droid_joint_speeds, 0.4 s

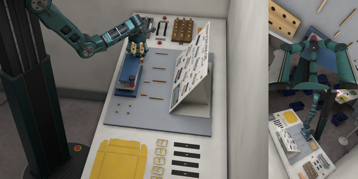R joints -67 25 81 33 -83 125, 207 461 126, 0 0 -100, 57 -82 0, 24, tips 0 -19 152, 20 11 151, -17 10 152. Torso joints 842. Base. Camera 1225 -785 1358, -47 56 -68, 77 63 -2

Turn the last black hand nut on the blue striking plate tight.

[-0.22, -0.18, 0.28, -1.00, 0.52, 1.69, 0.94, 0.000, -0.026, 0.015, 0.031, 0.019, 0.023, -0.033, 0.019, 0.026, 0.000, 0.000, 0.000, 0.000]
